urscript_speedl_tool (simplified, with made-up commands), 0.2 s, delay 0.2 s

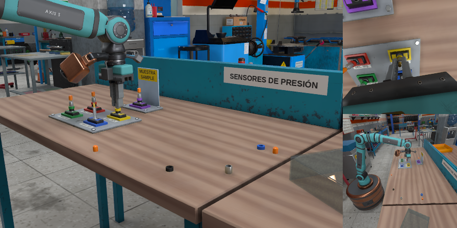R -176 238 1086, 0 100 0, 76 0 -65, 12. Camera 296, -1 25 97, 100 2 0

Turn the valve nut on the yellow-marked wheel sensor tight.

speedl(in_tool([-0.002, 0.004, 0.003, -0.01, -0.01, -0.51]), a=5)
rq_move(192)
